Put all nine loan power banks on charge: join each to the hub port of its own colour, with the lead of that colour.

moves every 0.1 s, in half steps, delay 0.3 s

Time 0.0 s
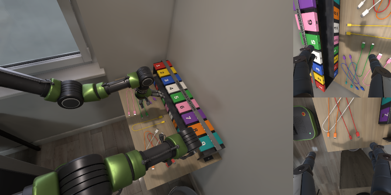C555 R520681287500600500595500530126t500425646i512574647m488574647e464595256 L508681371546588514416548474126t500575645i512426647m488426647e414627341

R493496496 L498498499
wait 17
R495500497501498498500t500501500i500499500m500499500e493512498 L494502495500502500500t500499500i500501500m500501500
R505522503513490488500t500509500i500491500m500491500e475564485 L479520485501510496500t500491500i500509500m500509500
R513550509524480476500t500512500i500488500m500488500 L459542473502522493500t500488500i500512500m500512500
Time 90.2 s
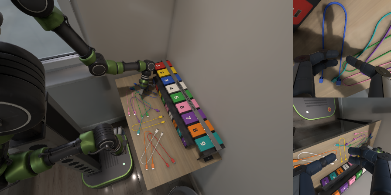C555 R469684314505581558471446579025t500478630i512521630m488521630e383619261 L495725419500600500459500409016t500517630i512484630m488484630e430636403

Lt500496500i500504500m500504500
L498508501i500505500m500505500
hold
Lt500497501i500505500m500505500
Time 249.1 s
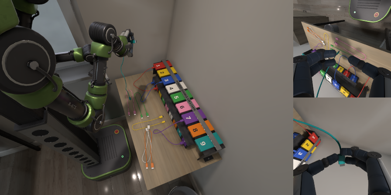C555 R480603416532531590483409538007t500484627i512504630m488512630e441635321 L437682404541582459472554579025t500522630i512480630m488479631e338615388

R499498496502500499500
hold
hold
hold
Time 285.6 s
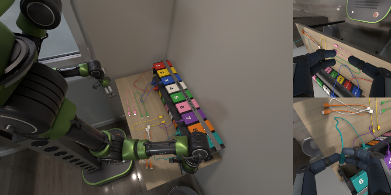C555 R544688293482595526488471595005t500487629i512508631m488511631e470649293 L442699392541582459471554579025t500522630i512480630m488479631e342632377

R554524534486462489500
R547518524
R528512510
R514504504
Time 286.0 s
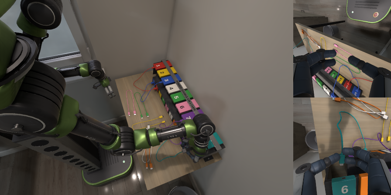C555 R556694302479598504455487588005t500487629i512508631m488511631e476647299 L442699393541582459471554579025t500522630i512480630m488479631e342632377

hold
hold
hold
L498500501
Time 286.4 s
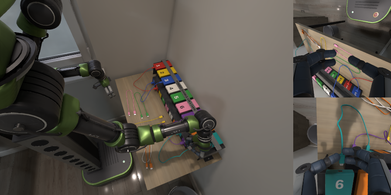C555 R561696305480598502450488586005t500487629i512508631m488511631e479645300 L442699392541582459471554579025t500522630i512480630m488479631e342632377

hold
hold
R496498499
R496498499
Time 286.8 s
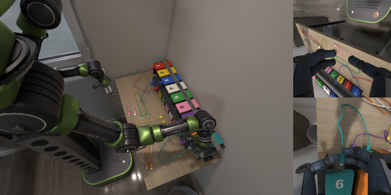C555 R561696305481598502451488586005t500487629i512508631m488511631e479645300 L442699393541582459471554579025t500522630i512480630m488479631e342632377

hold
hold
hold
R504498501503504503500
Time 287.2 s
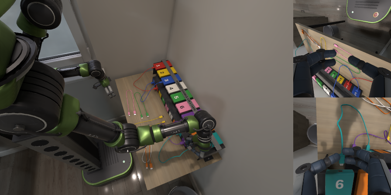C555 R560696305481598502451488586005t500487629i512508631m488511631e479646300 L442699393541582459471554579025t500522630i512480630m488479631e342632377

R511496503507508504500
R513496502507508504500
R511496503
R507498502
R507496502500500500500
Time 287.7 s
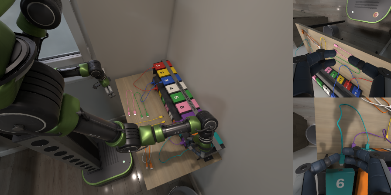C555 R562696305479598506454485587005t500487629i512508631m488511631e481644300 L442699393541582459471554579025t500522630i512480630m488479631e342632377

R505500503
R505502503
R505502503
hold
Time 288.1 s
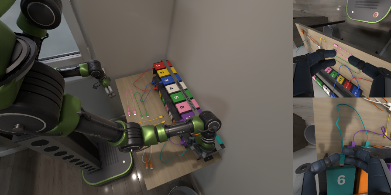C555 R564696306478597506454484588005t500487629i512508631m488511631e483643300 L442699393541582459471554579025t500522630i512480630m488479631e342632377

R502498501
hold
hold
R502498501
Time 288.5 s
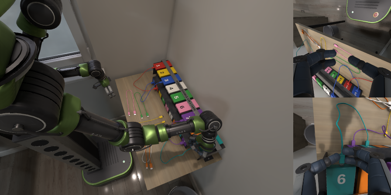C555 R564696306478597506454484588005t500487629i512508631m488511631e484643300 L442699393541582459471554579025t500522630i512480630m488479631e342632377

R505498503
R507498504501500496500
R509496503505500488500
R511494503512498469500
R511492503518498449500
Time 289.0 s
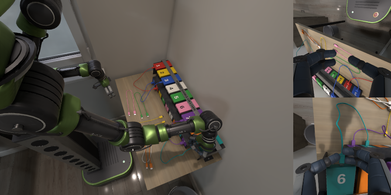C555 R565696306478597506454484588005t500487629i512508631m488511631e484642300 L442699393541582459471554579025t500522630i512480630m488479631e342632377

R509490503523494437500
R510488505526492434500
R512488507522488446500
R515488508516488462500
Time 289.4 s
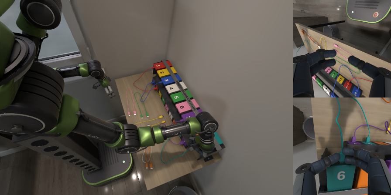C555 R566696306497599513451487586005t500488629i512509631m488511631e472649297 L441699392541582459471554579025t500522630i512480630m488479631e342632377

R519492509508490479500
R521494508m500499500
hold
hold
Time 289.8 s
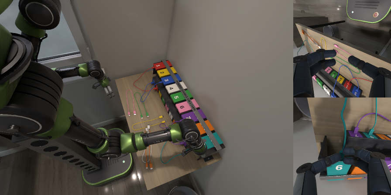C555 R566695307524594525442493581003t500489628i512511631m488508629e459653294 L441699392541582459472554579025t500522630i512480630m488479631e342632377

hold
hold
R519498507
R523498508
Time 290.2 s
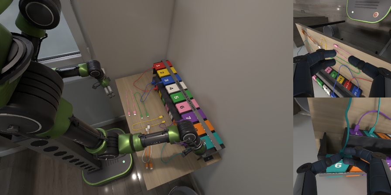C555 R567694307526593527441493580002t500490627i512512631m488507629e459653294 L441699392541581459472554579025t500522630i512480630m488479631e342632377

hold
hold
hold
R512498505
R502498501
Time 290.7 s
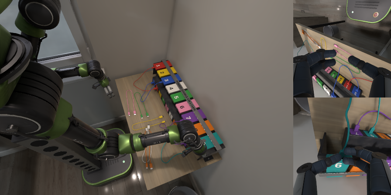C555 R567694307525593526441493580002t500490627i512512631m488507629e459653294 L441699392541581459472554579025t500522630i512480630m488479631e342632377

R500498500t500497501i500496499m500503501
R498498499t500496501i500500499m500505501
Rt500490502i500508499m500511501
Ri500509500m500510501
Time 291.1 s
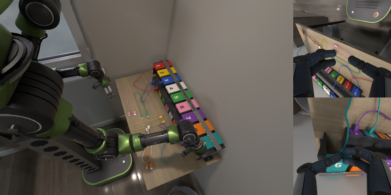C555 R567694307526593527441493580002t500490627i512511631m488508629e458653294 L441699393541582459471554579025t500522630i512480630m488479631e342632377

Ri500509500
Ri500504500
Ri500501500
R498498501499502502500
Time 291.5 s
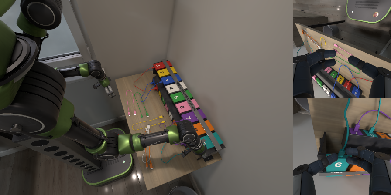C555 R567694307526593527441494580020t500481629i512518630m488518631e458653294 L442699393541582459471554579025t500522630i512480630m488479631e342632377

R496488501491512511500
R496474501482524522500t500498500i500501500m500501500
R497458503470538534500
R497452503466544539500m500501500
R497462503474536531500
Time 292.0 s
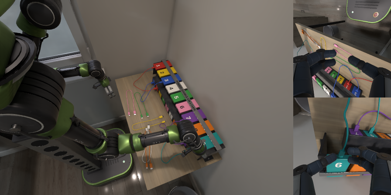C555 R567693307524594523444494583022t500480629i512519630m488519631e461652295 L441699392541582459471554579025t500522630i512480630m488479631e342632377

hold
R496492499
hold
hold
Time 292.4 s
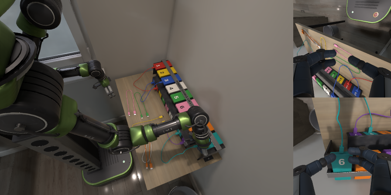C555 R566687307508600503465500594025t500478629i512520630m488520631e474647300 L442699393541582459471554579025t500522630i512480630m488479631e342632377

hold
hold
R468498505506500500500 L531502491504500505500
R432498510511500501500 L565506479509502510500
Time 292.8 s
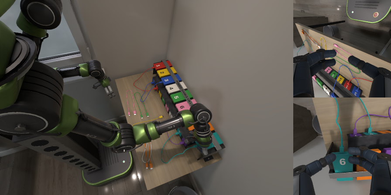C555 R566686307507600502466500594025t500478629i512520630m488520631e474647300 L441699392541582459471554579025t500522630i512480630m488479631e342632377

R398502513517500501500 L599508469515502514500
R380504517520502503500 L614508462517502516500
R372508517523502501500 L623508457520502517500
R370512518523502501500 L626508454520502519500
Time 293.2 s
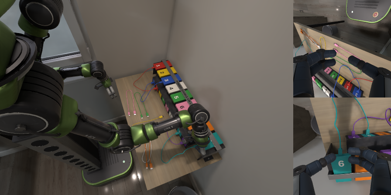C555 R559686308506600506466496594025t500478629i512520630m488520631e466650298 L448700390537584461470550581025t500522630i512480630m488479631e350640392

R369516516524502503500 L628506454520502519500
R370520518524502503500 L628506454520502517500
R372522517524502503500 L627508456519504515500
R370522518523502501500 L625508457518506511500
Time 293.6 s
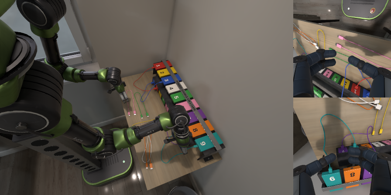C555 R537688312506598519467484593025t500478629i512520630m488520631e446655293 L470702384527592471466537586025t500522630i512480630m488479631e380652398

R370522518523500501500 L625508459517506509500
R370522519523500501500 L625510459517506509500
R370522519524502503500 L625514457519504513500
R370522518524502503500 L622518460520502517500
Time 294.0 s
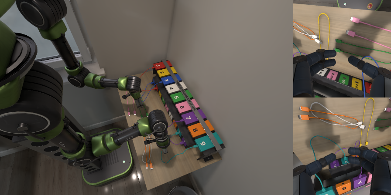C555 R514692315505594533469471590025t500478629i512520630m488520631e423653285 L493704376518597482465524591025t500522630i512480630m488479631e409655392

R370522513523502501500 L606528464518498520500
R372520511523502501500 L585538471517496522500
R377514501523502501500 L551548483513496515500
R391510492521500500500 L524552491507498508500
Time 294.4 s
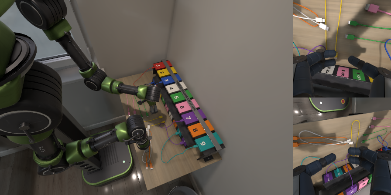C555 R492696319505589545470458586025t500478629i512520630m488520631e401646275 L515707369509599493466510594025t500522630i512480630m488479631e437647382

R426504490515500500500 L504540499
R462500497 L498520501
L497506503
hold
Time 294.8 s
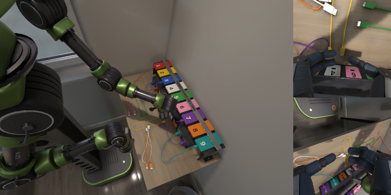C555 R471698319505582557471447580025t500478629i512520630m488520631e383633267 L524715366500600500464500593025t500522630i512480630m488479631e452638377

hold
hold
hold
hold
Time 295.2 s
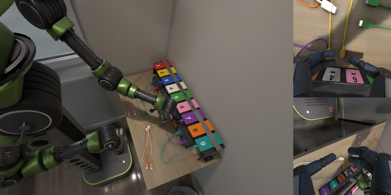C555 R469698318505581558471445579025t500478629i512520630m488520631e382632267 L524717366500600500464500593025t500522630i512480630m488479631e452638377

L494498502
hold
L496498501
hold
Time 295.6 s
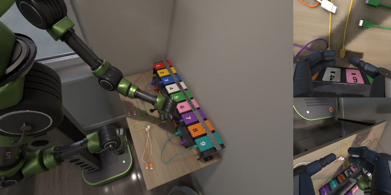C555 R469698318504581558471445579025t500478629i512520630m488520631e382632267 L524717366500600500464500593025t500522630i512480630m488479631e452638377

hold
L492500517511498503500t500507500i500492500m500493500
L489502533521498506500t500516506i500484506m500484506
L488502531521498506500t500523516i500481515m500481515
hold
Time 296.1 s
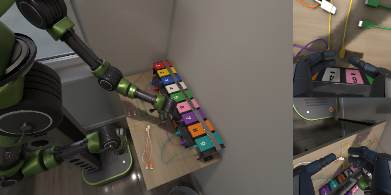C555 R469698318504581558471445579025t500478629i512520630m488520631e382632267 L524717366500600500464500593025t500522630i512479630m488479631e451638377

L497498505
Li500495504m500495504
hold
hold
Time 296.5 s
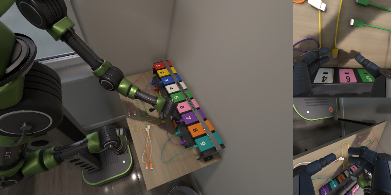C555 R469698318504581558471445579025t500478629i512520630m488520631e382632267 L522717371497599510463490592067t500544644i512460644m488460644e453637376

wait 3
L498502501
L498516501
L498528501
L498530501
L498522501
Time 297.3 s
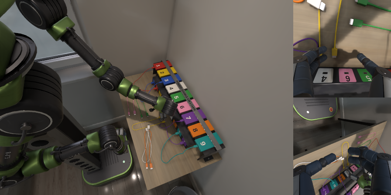C555 R469698318504581558471445579025t500478629i512520630m488520631e382632267 L522718371496599510463489592073t500546646i512456647m488456647e454636376

L502510493
L502504485
L506500479
L506498477
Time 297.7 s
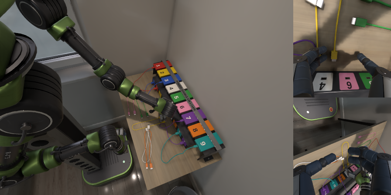C555 R469698318504581558471445579025t500478629i512520630m488520631e382632267 L522722371496599510463489592073t500546646i512456647m488456647e456634375

L508500479
L508498479t500497496i500504494m500504494
L504494486498500501500t500488485i500512484m500512484
L501490496496500499500t500488485i500512485
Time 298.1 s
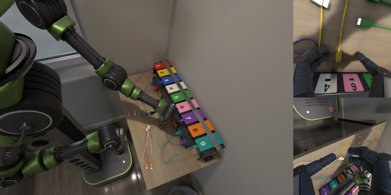C555 R469698318504581558471445579025t500478629i512520630m488520631e382632267 L524723367496599510463489592073t500546646i512456647m488456647e460630372

L497486503493500498500t500489488i500510489m500510489
L495486506493500498500t500490494i500510496m500510496
L495484506493500496500t500490498i500510499m500510499
L497484505t500494499i500505500m500505500
